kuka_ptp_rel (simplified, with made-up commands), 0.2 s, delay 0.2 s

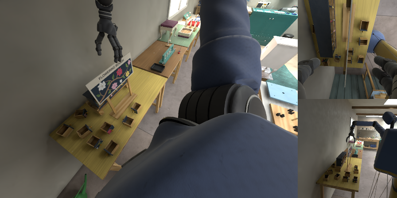R joints 130 52 -119 108 -73 38 -49, 695 -288 539, -8 31 -95, -96 -28 -1, 124, tips 0 -75 176, 15 72 178, -15 71 178. Torso joints 908. Base. Camera 110 -60 865, 43 -42 -80, -70 -71 0

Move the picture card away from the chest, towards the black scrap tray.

PTP_REL {A1 -0.82, A2 0.22, A3 -0.02, A4 0.24, A5 0.48, A6 -0.78, A7 0.05}
GRIP(96.6)
SET_thumb({thumb_x 0.0, thumb_y 5.0, thumb_z 0.2})
SET_index({index_x 0.0, index_y -7.0, index_z 0.1})
SET_middle({middle_x 0.0, middle_y -6.5, middle_z 0.1})
